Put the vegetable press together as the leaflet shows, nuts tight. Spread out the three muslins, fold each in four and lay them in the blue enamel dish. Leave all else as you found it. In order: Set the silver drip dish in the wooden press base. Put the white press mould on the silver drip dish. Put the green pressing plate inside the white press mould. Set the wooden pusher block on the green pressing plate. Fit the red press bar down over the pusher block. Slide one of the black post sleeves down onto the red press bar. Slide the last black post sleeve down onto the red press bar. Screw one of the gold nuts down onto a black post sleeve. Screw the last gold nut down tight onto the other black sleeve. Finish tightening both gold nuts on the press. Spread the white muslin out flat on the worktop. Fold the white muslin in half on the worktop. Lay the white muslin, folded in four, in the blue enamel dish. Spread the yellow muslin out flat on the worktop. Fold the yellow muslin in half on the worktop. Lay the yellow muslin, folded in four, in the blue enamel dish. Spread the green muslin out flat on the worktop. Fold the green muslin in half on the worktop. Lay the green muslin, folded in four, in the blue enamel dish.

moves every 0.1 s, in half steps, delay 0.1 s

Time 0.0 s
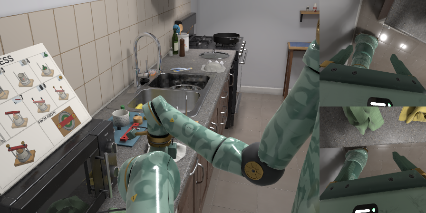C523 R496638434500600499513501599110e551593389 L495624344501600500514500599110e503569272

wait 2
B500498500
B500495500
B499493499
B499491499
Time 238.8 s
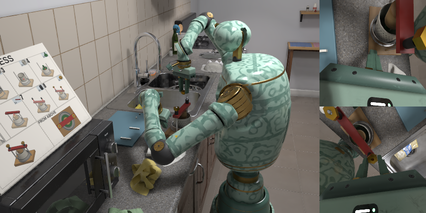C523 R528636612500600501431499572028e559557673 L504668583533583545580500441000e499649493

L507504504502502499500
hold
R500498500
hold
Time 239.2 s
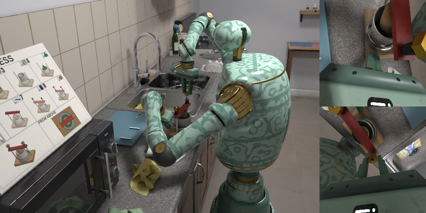C523 R529637611500600500431500572028e559558674 L505669584535582546579500439000e500650493

L500502500
L500506500
L500510500
L502510499
L502508499
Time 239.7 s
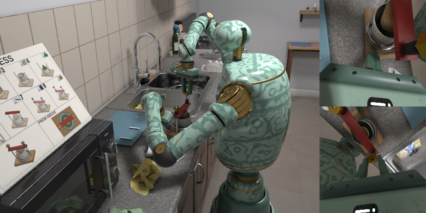C523 R529637612500600500431500572028e559558674 L505671584535582546579500439000e500651493

L501506498
L499506498
L500506500
hold
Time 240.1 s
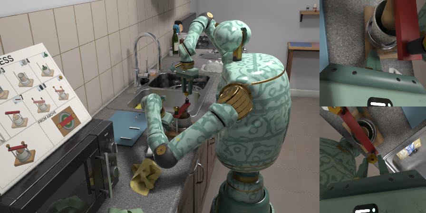C523 R529637612500600500431500572028e559558674 L505672584535582546579500439000e501652493

L502504499
L502504499
L500504500
L500504500
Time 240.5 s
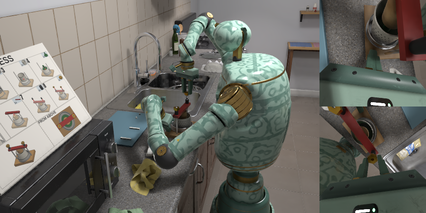C523 R529637612500600500431500572028e559558674 L505673584535582546579500439000e501653493

L500504500
L502504499
L502504499
hold
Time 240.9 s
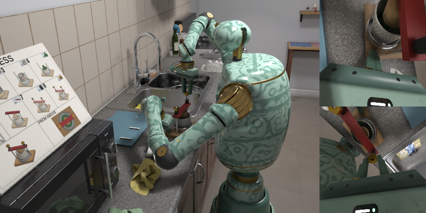C523 R529637612500600500431500572028e559558674 L505674584535582546579500439000e502653493

L500504500
L500506500
L500500500
hold
hold
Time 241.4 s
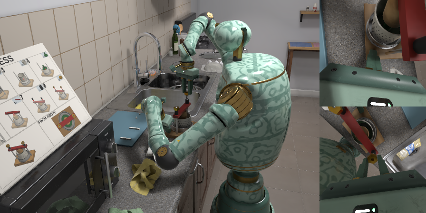C523 R529637612500600500431500572028e559558674 L505675584535582546579500439000e502653492

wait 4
L502504499
L502508499
L502510499
hold
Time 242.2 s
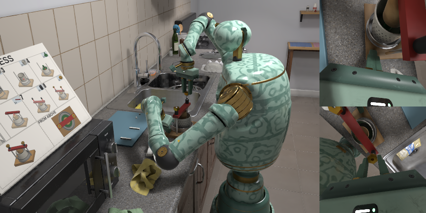C523 R529636611500600500431500572028e559558674 L505675584535582546579501439000e502653492

L502512499
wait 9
R501500504
R502502506
R501504504
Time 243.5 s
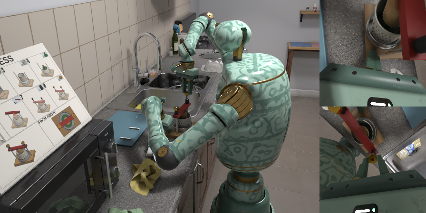C523 R529637612500600500431500572028e559558674 L505675584535582546579501439000e502653492

R500506500
R500506500
R500504500
R500504500
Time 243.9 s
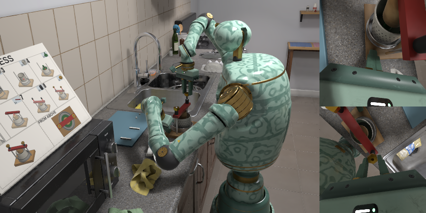C523 R530638612500600500431500572028e559559674 L505675584535582546579501439000e502653492

R500504500
R500504500
hold
R500504500
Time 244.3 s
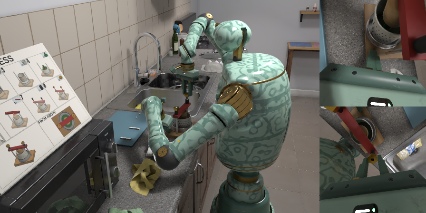C523 R530639612500600500431500572028e558559674 L505675584535582546579501439000e502653492

R500504500
R500504500
R500504500
R500504500
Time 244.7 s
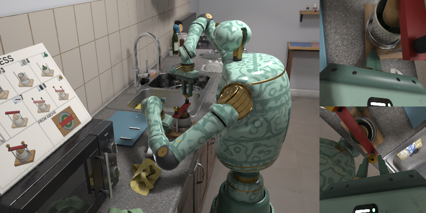C523 R530640612500600500431500572028e558559674 L505675584535582546579501439000e502653492

R500504500
R500504500
R500504500
R500504500
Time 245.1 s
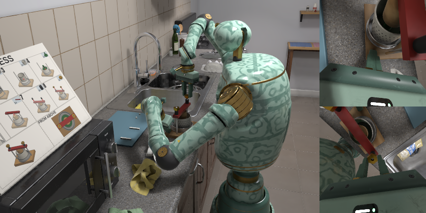C523 R530641612500600500431500572028e557560674 L505675584535582546579501439000e502653492

hold
R500502500
R500504500
hold
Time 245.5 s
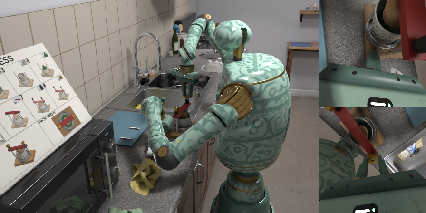C523 R530642612500600500431500572028e557560674 L505675584535582546579501439000e502653492

R500502500
R500502500
R500502500
R500500500
hold
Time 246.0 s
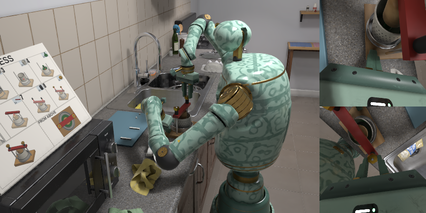C523 R530642612500600500431500572027e556560674 L505675584535582546579501439000e502653492

hold
hold
hold
hold
R500500500500500500506
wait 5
R500500500500504500500
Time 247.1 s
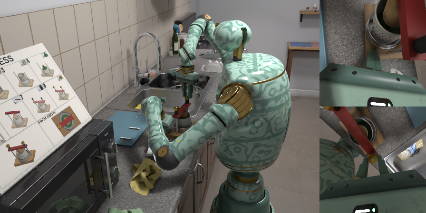C523 R530642612500600500431500572028e556560675 L505675584535582546579501439000e502653492

R500500500500516500500
R500500500500528500500
R500500500500532500500
R498500501500532500500
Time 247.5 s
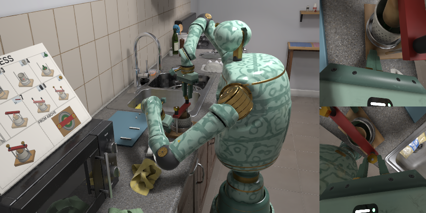C523 R530642612500600500443500582028e557558673 L505675584535582546579501439000e502653492

R498500501500532500500
R500500500500530500500
R500500500500530500500
R500500500500532500500
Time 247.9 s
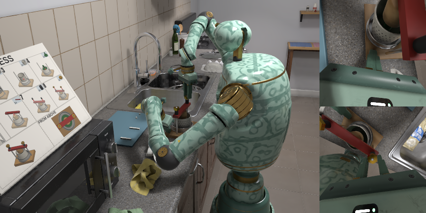C523 R530642612500600500464500593028e559556671 L505675584535582546579501439000e502653492

R498500501500532500500
R498500501500532500500
R499500498500532500500
R498500501500532500500
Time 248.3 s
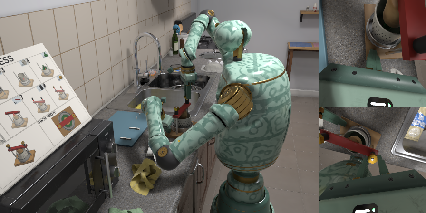C523 R530642612500600500487500599028e560553669 L505675584535582546579501439000e502653492

R500500500499530498500
R500500500499530498500
R500500500500532500500
R500500500500532500500
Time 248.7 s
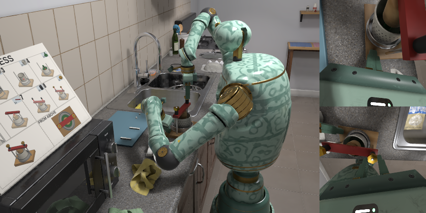C523 R530642612500600500507500600028e561551667 L505675584535582546579501439000e502653492

R500500500500532500500
R500500500500526500500
hold
R500500500500504500500
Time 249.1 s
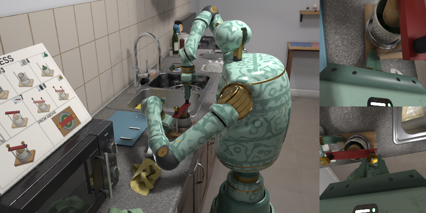C523 R530642612500600500527500596028e563548664 L505675584535582546579501439000e502653492

hold
hold
R500500500500510500500
R500500500499538498500
R499500498501562498500
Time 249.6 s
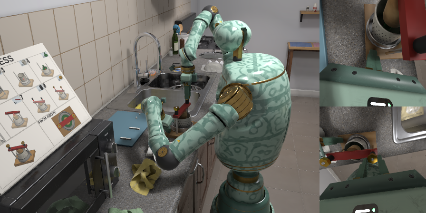C523 R530642612500600500530500595028e563548663 L505675584535582546579501439000e502653492

R499500498502572499500
R499500498500574500500
R499500498500574500500
R499500498499574498500
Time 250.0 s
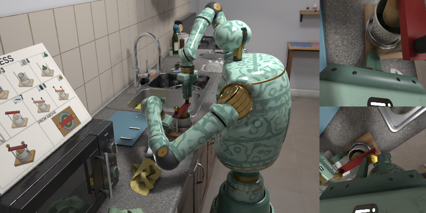C523 R529642611500600500577500564028e567541653 L505675584535582546579501439000e502653492

R499500498499574498500
R500500500500574500500
R500500500502560499500
R500500500502534499500
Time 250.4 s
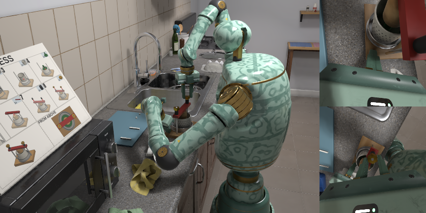C523 R529642611500600499598500522028e570538647 L505675584535582546579501439000e502653492

hold
hold
R500500500500500500515
hold
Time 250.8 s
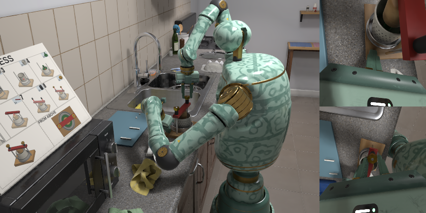C523 R529642611500600500600500506028e570538645 L505675584535582546579501439000e502653492

hold
hold
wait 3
R498500501e495504512
Re491506515
